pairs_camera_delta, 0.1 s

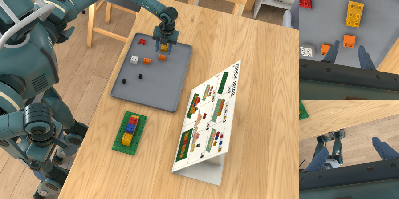R -280 167 983, -8 58 81, -28 77 -58, 110. L 64 -235 1635, -9 58 81, 96 26 -8, 47. Base. Camera 1241, 8 -58 -81

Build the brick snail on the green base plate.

R: position x=+0 y=+0 z=+0 | L: position x=+0 y=+1 z=+2 rotation rx=+0.0 ry=-0.3 rz=-0.4 | base forward=+0 left=+0 turn_left=+0.0
